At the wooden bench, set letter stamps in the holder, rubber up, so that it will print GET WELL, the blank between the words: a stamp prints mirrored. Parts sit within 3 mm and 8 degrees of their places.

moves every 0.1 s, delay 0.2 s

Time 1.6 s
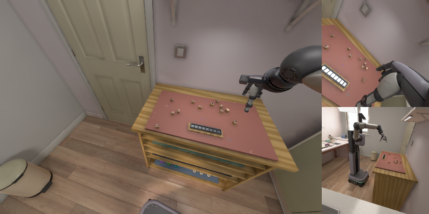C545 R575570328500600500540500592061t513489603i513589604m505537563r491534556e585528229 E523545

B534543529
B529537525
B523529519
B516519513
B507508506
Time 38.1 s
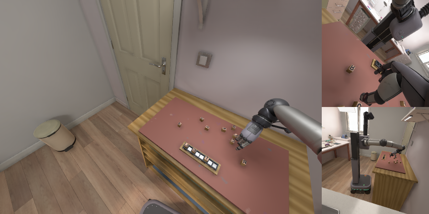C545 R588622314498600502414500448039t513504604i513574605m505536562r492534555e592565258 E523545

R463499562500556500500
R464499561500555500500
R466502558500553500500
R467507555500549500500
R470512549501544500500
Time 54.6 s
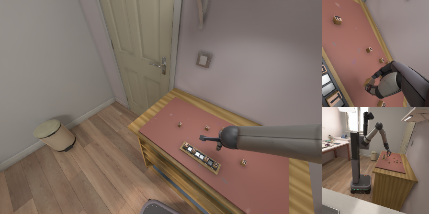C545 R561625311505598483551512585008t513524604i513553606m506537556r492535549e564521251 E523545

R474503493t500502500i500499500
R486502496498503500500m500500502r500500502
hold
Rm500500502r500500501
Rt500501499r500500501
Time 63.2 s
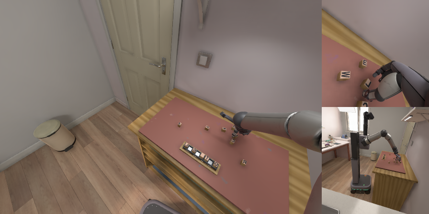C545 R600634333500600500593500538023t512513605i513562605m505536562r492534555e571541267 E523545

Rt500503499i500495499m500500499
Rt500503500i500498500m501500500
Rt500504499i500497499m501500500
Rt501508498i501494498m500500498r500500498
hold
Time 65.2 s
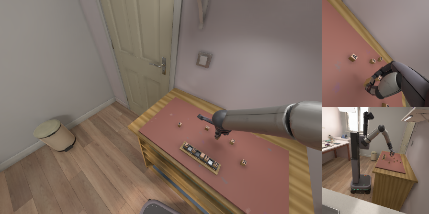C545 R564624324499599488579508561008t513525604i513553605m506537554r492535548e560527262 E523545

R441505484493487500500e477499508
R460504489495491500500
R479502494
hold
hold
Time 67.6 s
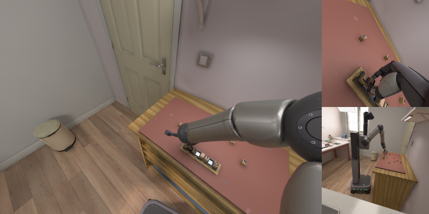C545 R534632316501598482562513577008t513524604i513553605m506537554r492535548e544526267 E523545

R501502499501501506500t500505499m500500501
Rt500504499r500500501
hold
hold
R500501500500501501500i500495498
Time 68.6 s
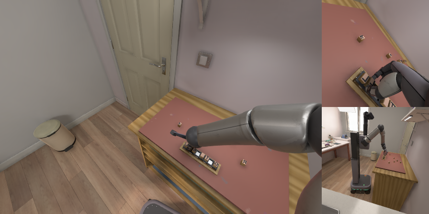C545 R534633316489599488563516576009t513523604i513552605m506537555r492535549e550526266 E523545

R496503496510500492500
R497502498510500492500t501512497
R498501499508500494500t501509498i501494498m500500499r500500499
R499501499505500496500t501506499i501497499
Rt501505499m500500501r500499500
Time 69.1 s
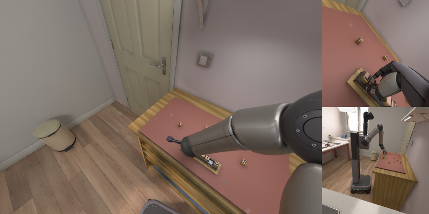C545 R534634315499600501563500577008t512524604i513551605m506537554r492536548e543525267 E523545

R500502500t501506499i501494499
Rt501508498i501494498r500500501
Ri501493498
Rt500502499i500498499
Rt500506499i500495499m500500501r500500501
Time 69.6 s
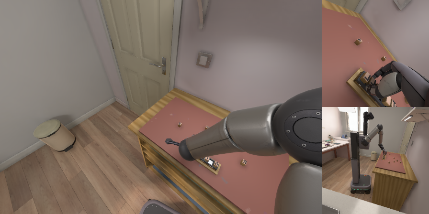C545 R534634315501600504563496577008t513524604i513553605m506537554r492535548e541525267 E523545

Rt501508498i501494499
Rt501504499i501497499
Rt500498500i500499499m500500499r500500499
Rt500497500i500501499m500500499r500500499
Rt500497500i500503500
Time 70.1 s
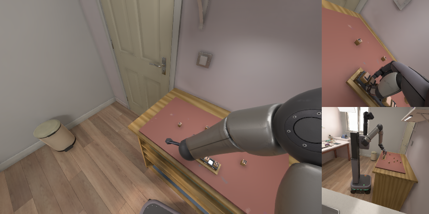C545 R534634315501600504563496577009t513524604i514553605m506537555r492536549e541525267 E523545

R500499500t500498500i500505501
R499494500t500489500i500513501m500499504r500499503
R501489501500501500500t500482500i499519501m500500505r500499505
R504484502500503500500t500485499m499500505
R512482506500508500500t500492500m499500505r500499504
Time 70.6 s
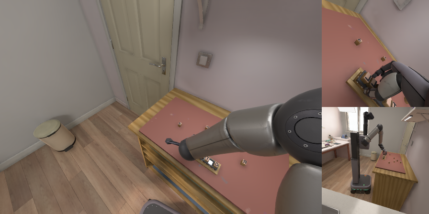C545 R534633315501600504564496577022t512515605i513562605m506537556r492535549e541525267 E523545

R524482512500516500500t500499500r500499503
R537486520499525500500
R549491527499533501500
R558496532499538501500
R565499534499543501500e525527522
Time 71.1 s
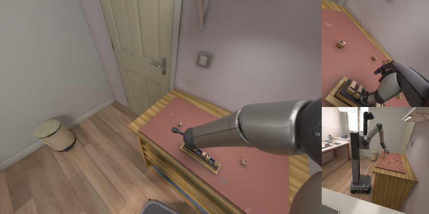C545 R543627320502600503578496562040t512503605i512574606m505536562r492534555e543522264 E523545

R568501535499545501500e527535526
R568503535499545501500e526542528
R565505533499543501500e522548528
R560507531500539501500e518553528
R550507526500533501500e513553524
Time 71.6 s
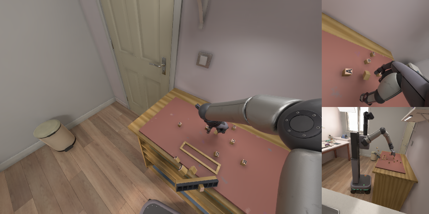C545 R570627334501600500600499505039t512504605i512575606m505537562r492534555e552534272 E523545

R539506520501526500500
R525504513501517500500
R513501507501509499500
hold
hold
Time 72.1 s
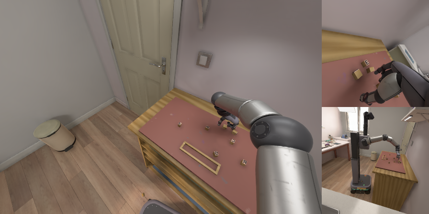C545 R588630343500600500593500464039t512504605i512575606m505537562r492534555e558554282 E523545

hold
hold
R499499499
hold
hold
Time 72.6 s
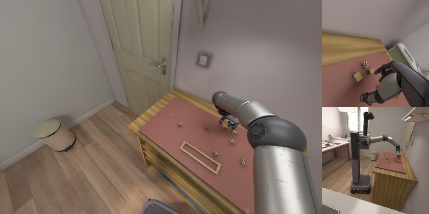C545 R589630344500600500593500463039t512504605i512575606m505537562r492534555e558556283 E523545

hold
hold
hold
hold
hold
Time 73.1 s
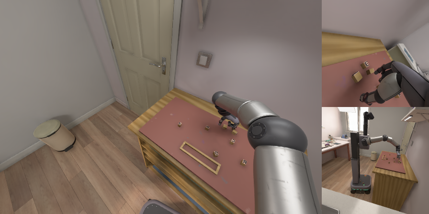C545 R589630343500600500593500463039t512504605i512575606m505537562r492534555e558556283 E523545

hold
hold
hold
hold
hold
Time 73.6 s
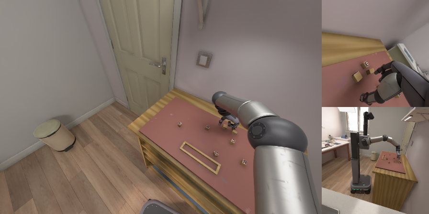C545 R589630343500600500593500463039t512504605i512575606m505537562r492534555e558556283 E523545

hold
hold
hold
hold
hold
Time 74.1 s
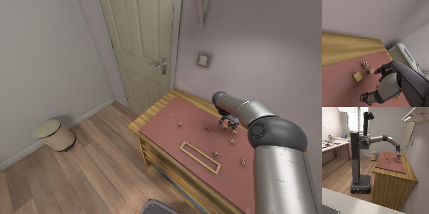C545 R589630343500600500593500463039t512504605i512575606m505537562r492534555e558556283 E523545

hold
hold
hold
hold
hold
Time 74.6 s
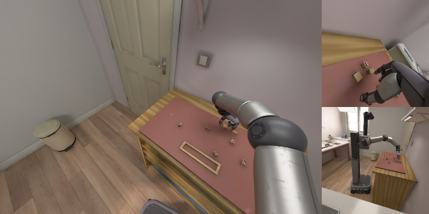C545 R589630343500600500593500463039t512504605i512575606m505537562r492534555e558556283 E523545

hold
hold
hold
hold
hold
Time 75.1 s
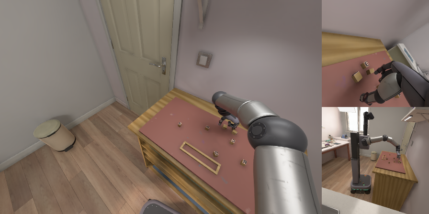C545 R589630343500600500593500463039t512504605i512575606m505537562r492534555e558556283 E523545

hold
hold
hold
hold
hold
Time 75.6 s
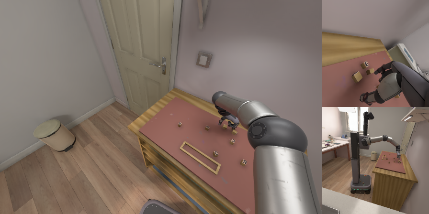C545 R589630343500600500593500463039t512504605i512575606m505537562r492534555e558556283 E523545

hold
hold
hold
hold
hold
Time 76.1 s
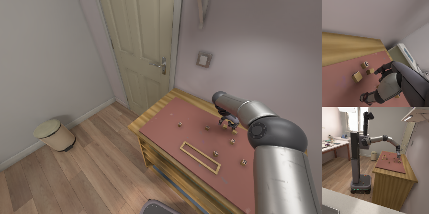C545 R589630343500600500593500463039t512504605i512575606m505537562r492534555e558556283 E523545

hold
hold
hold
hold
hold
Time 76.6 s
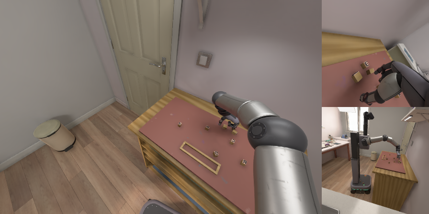C545 R589630343500600500593500463039t512504605i512575606m505537562r492534555e558556283 E523545

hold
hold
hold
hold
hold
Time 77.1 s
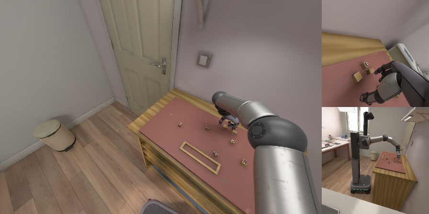C545 R589630343500600500593500463039t512504605i512575606m505537562r492534555e558556283 E523545

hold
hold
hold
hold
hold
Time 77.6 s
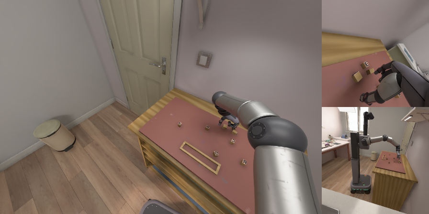C545 R589630343500600500593500463039t512504605i512575606m505537562r492534555e558556283 E523545

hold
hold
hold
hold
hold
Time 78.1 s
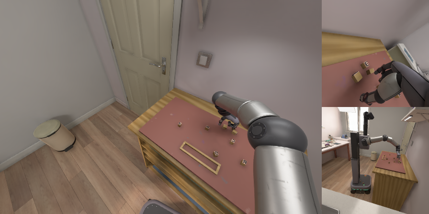C545 R589630343500600500593500463039t512504605i512575606m505537562r492534555e558556283 E523545

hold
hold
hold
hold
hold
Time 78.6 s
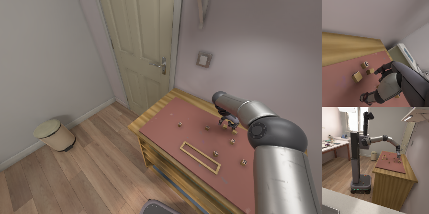C545 R589630343500600500593500463039t512504605i512575606m505537562r492534555e558556283 E523545

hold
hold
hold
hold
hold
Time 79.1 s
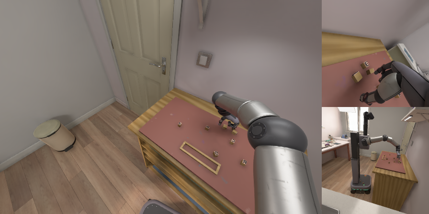C545 R589630343500600500593500463039t512504605i512575606m505537562r492534555e558556283 E523545

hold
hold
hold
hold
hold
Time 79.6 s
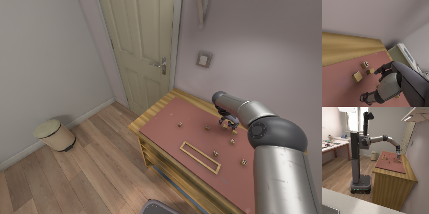C545 R589630343500600500593500463039t512504605i512575606m505537562r492534555e558556283 E523545

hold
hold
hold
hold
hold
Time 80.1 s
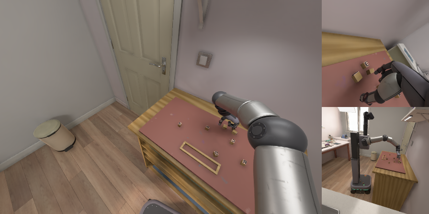C545 R589630343500600500593500463039t512504605i512575606m505537562r492534555e558556283 E523545

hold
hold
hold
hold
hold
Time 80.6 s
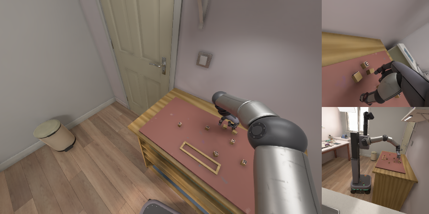C545 R589630343500600500593500463039t512504605i512575606m505537562r492534555e558556283 E523545

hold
E490502
E467507
E435514
E402522
E376528
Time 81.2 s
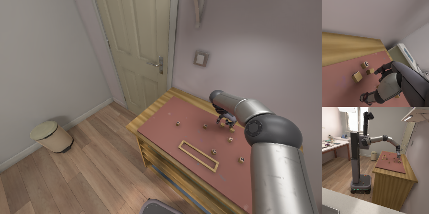C545 R584630348500600500594500467039t512504605i512575606m505537562r492534555e555556285 E521545

E359531
E353532
E360531
E378527
E406521
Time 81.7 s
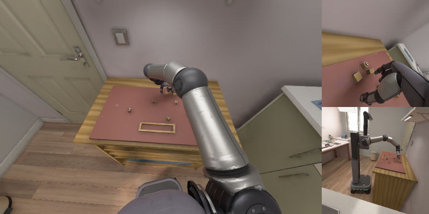C554 R495627379500600500595500531039t512504605i512575606m505537562r492534555e511553312 E483554

E441513
hold
hold
hold
hold
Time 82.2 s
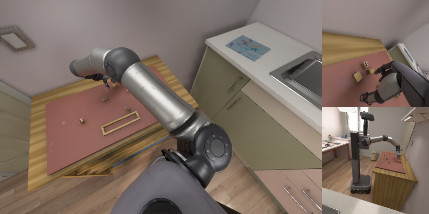C560 R428625363500600500570500572039t512504605i512575606m505537562r492534555e472552311 E456560

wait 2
E501500
E509500
E526499
E549497
E576495
E601494
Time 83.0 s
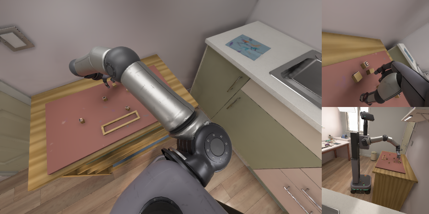C560 R431625365500600500572500570039t512504605i512575606m505537562r492534555e474552311 E457560

E624492
E643491
E658490
E669490
E674490
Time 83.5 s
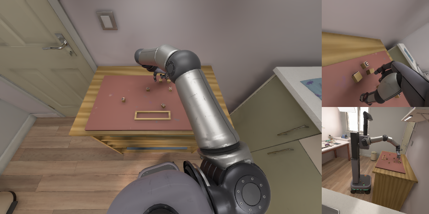C558 R509626379500600500598500522039t512504605i512575606m505537562r492534555e518552311 E489558

E674489
E669490
E659490
E645491
E625492
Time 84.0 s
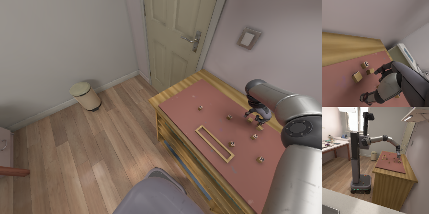C554 R621627308500600500575500434039t512504605i512575606m505537562r492534555e571553261 E543555

E602494
E576496
E549497
hold
hold
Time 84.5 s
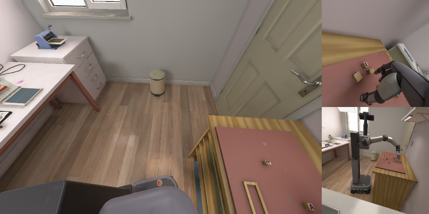C552 R641628214500600500518500402039t512504605i512575606m505537562r492534555e573554208 E581552

hold
hold
hold
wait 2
Re499499504
Re499498510
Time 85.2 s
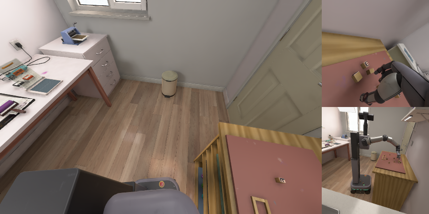C552 R639628202500600500509500400039t512504605i512575606m505537562r492534555e570554201 E586552

Re496496517
Re495496520
Re495498522
R499497501
R499494501
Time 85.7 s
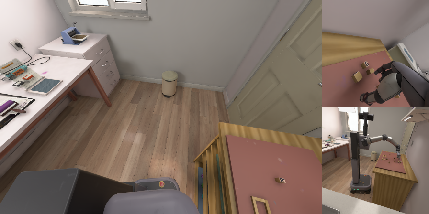C552 R639628202500600500509500400039t512504605i512575606m505537562r492534555e569553206 E586552

R499489500
R499484500
R498479499
R495475498500501500500
R492471495500502500500
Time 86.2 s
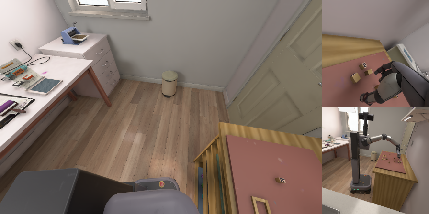C552 R639624202500600500509500400039t512504605i512575606m505537562r492534555e568551210 E586552

R489468492500503500500
R485466489500504500500
R482464487500505500500
R479462484500506500500
R477460482500506500500
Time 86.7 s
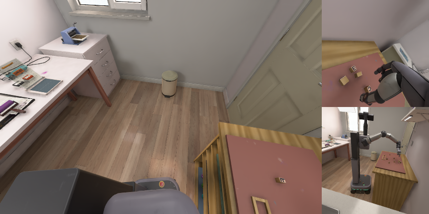C552 R635612199500600500506500400039t512504605i512575606m505537562r492534555e564542208 E586552

R474460480500507500500
R472460479500507501500
R470460478500508501500
R469461476500508500500
R467462475500509500500
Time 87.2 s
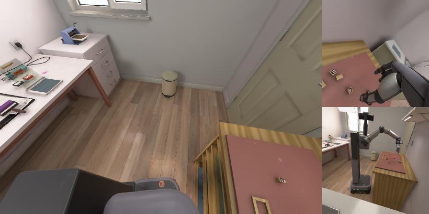C552 R625595190500600500496500400039t512504605i512575606m505537562r492534555e555528205 E586552

R466464475500509500500
R465466474500510501500
R464469473500510501500
R464472472500510501500
R463475472500510500500e471483487
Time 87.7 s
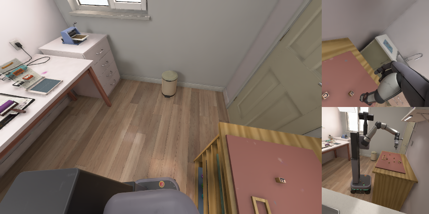C552 R611580180500600500483500401039t512504605i512575606m505537562r492534555e543516200 E586552

R463480472500510500500e471485486
R463485472500510500500e473487487
R464490472500510501500e474489489
R464495472499510501500e476491493
R465498473499509501500e480494513
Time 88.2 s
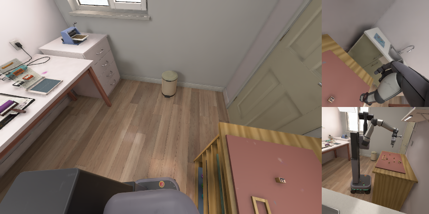C552 R596571168501600501469501405039t512504605i512575606m505537562r492534555e530509195 E586552

R465499473500509500500e485497531
R466498475500509500500e490501539
R467498476500509500500e494502533
R469499476499509500500e496503525
R470499476499508500500e497502517
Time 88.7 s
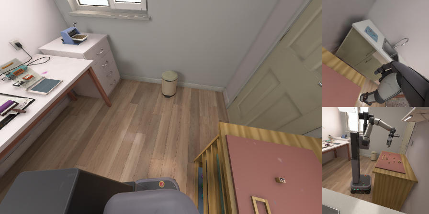C552 R581571156500600501456501410039t512504605i512575606m505537562r492534555e522507201 E586552

R471500478500508500500e498502512
R473499480500507500500e498501508
R475499482500507500500e499501505
R478500484499506500500e500501504
R481500486499506500500e501501503
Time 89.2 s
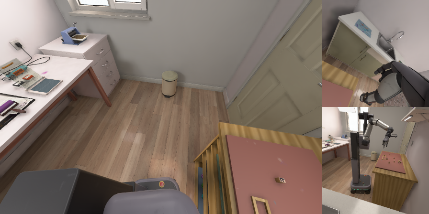C552 R569571146500600501446501416039t512504605i512575606m505537562r492534555e521508208 E586552

R483500488500505501500e501501501
R487499490
R490499493500502500500
R494499496
R496499499499501500500
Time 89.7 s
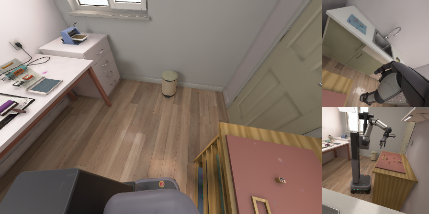C552 R562571140500600501440501420039t512504605i512575606m505537562r492534555e521508209 E586552

hold
R500500501
hold
hold
E497500
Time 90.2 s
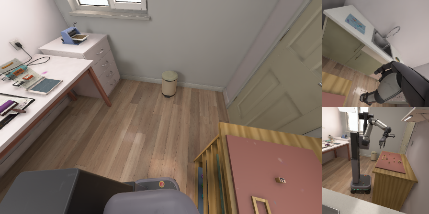C552 R560571139500600500439500420039t512504605i512575606m505537562r492534555e521508209 E586552

E481500
E453499
E419499
E394498
E383498
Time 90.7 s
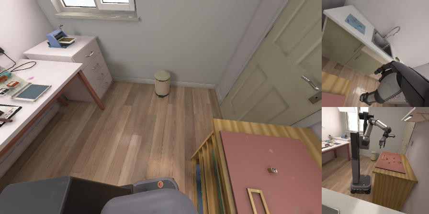C552 R571571147500600500449500414039t512504605i512575606m505537562r492534555e523508212 E579552

E391498
E416498
hold
hold
hold
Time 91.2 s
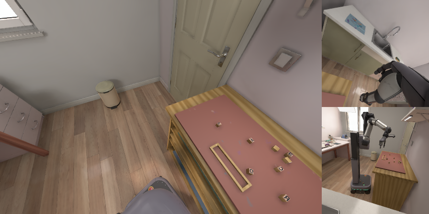C551 R605571199500600500502500400039t512504605i512575606m505537562r492534555e530508229 E548551

hold
hold
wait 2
R497499495500501500500
R494499489500503500500
R491499481500505500500e498499499
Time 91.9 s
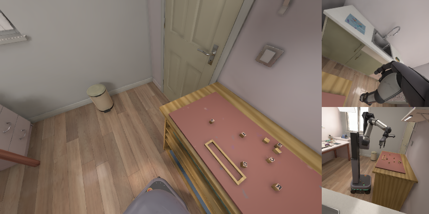C551 R606571204500600500506500400039t512504605i512575606m505537562r492534555e530508231 E545551

R488499474500507500500e498500500
R486499466500508500500e498500500
R483500460500509500500e499499499
R481499454500511500500e500499496
R478500450500512500500e504500499
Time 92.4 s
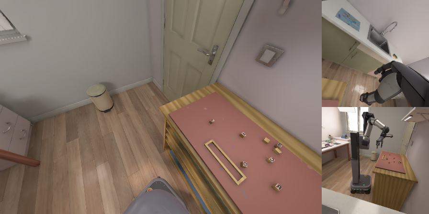C551 R602571194500600500498500400039t512504605i512575606m505537562r492534555e529508230 E545551

R477500445500513500500e511502504
R475500441499514500500e518504509
R474499438499515500500e527505508
R473499436499516500500e534506504
R472499433499516500500e543507498
